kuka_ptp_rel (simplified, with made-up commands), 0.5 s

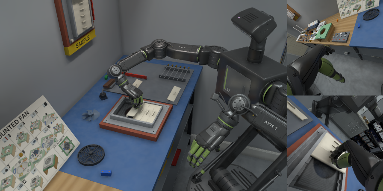R joints 93 49 -104 64 134 -98 -124, 470 -315 883, 3 11 -99, -70 71 6, 0, tips 14 38 124, 24 52 125, 5 53 125, -10 43 55, -22 42 51. L joints 96 66 -72 125 74 -88 57, 441 251 1033, 0 0 -100, -100 0 0, 96, tips 15 12 123, 21 -106 124, 4 -106 125, -13 -107 122, -28 -104 102. Torso joints 356. Base. Camera 885 783 1744, -32 -76 -56, -91 41 -3

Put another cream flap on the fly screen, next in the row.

R: PTP_REL {A1 -0.90, A2 -2.44, A3 -0.82, A4 -2.18, A5 -1.31, A6 -0.66, A7 1.17}
